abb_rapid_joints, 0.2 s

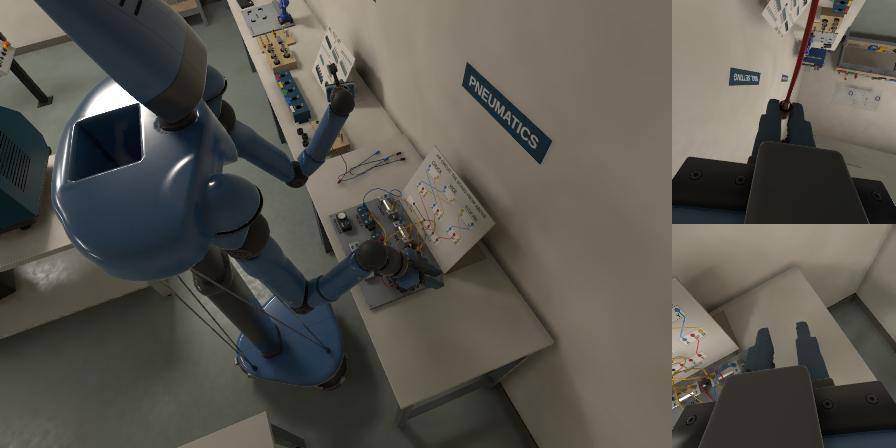R joints 20 5 140 0 -95 0, 504 -372 1217, 72 -26 -65, -34 -94 0, 26. L joints -2 23 123 -68 -100 -147, 515 408 1331, 24 91 -34, -97 25 -1, 11. Torso joints 816. Base. Camera 186 -726 2134, 11 56 -82, 94 -33 -10
T_ROB_R: MoveAbsJ [20.4,5.2,139.9,0.3,-95.3,-0.1], vmax, fine, tool0;
T_ROB_R: g_MoveTo 26.4;
T_ROB_L: MoveAbsJ [-1.6,23.4,123.5,-68.4,-99.8,-146.9], vmax, fine, tool0;
T_ROB_L: g_MoveTo 11.4;
Set_torso [816.1];
Set_base [0.0,0.0,0.0];

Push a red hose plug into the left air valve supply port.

T_ROB_L: MoveAbsJ [-2.0,22.9,123.5,-68.6,-99.9,-146.4], vmax, fine, tool0;
T_ROB_L: g_MoveTo 0.4;
